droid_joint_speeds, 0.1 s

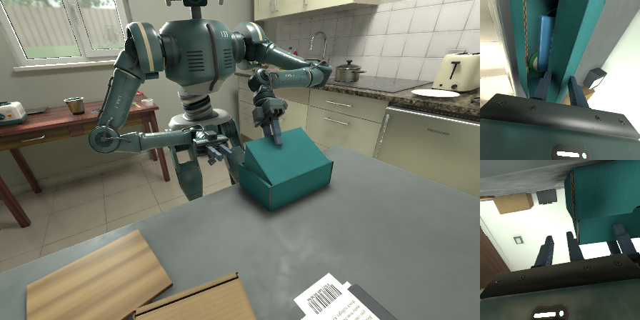R joints 19 38 -84 121 -67 -83 89, 388 -109 903, 100 0 -1, 0 100 -9, 26. L joints 68 29 -86 119 33 -82 -4, 460 26 933, 60 -18 -78, 79 -1 61, 34. Torso joints 412. Base. Camera 925 -370 1203, -76 45 -47, 52 85 -4

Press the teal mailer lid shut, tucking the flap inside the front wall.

[0.07, 0.59, 0.00, 0.15, 0.05, 0.20, -0.24, 0.76, -0.03, 0.00, -0.16, 0.06, -0.17, 0.00, 0.15, 0.60, -0.002, 0.000, 0.000, 0.00]
